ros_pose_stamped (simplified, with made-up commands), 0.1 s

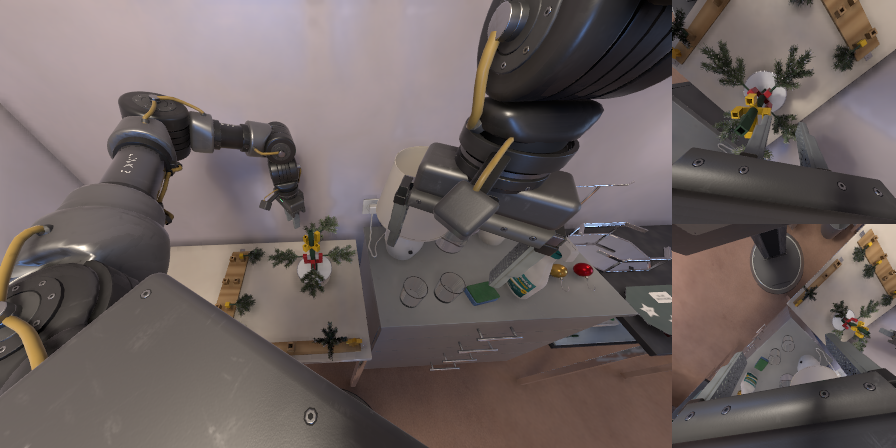R 316 -2 650, 0 0 -100, 0 100 0, 110. L 512 416 312, -1 1 -100, 39 92 0, 35. Base. Camera 119 37 873, 59 32 -74, 48 -88 0
right_pose: {position: {x: 0.3163, y: -0.0025, z: 0.6497}, orientation: {x: 0.001, y: 1.000, z: 0.001, w: 0.000}}
right_gripper: {position: 0.1100}
left_pose: {position: {x: 0.5118, y: 0.4165, z: 0.3121}, orientation: {x: -0.200, y: -0.980, z: -0.002, w: 0.005}}
left_gripper: {position: 0.0350}
base: {forward: 0.0000, left: 0.0000, turn_left: 0.000}

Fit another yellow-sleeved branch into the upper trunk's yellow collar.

right_pose: {position: {x: 0.3170, y: -0.0015, z: 0.6492}, orientation: {x: 0.001, y: 1.000, z: 0.000, w: 0.000}}
left_pose: {position: {x: 0.4916, y: 0.4715, z: 0.2808}, orientation: {x: -0.264, y: -0.964, z: -0.006, w: 0.013}}
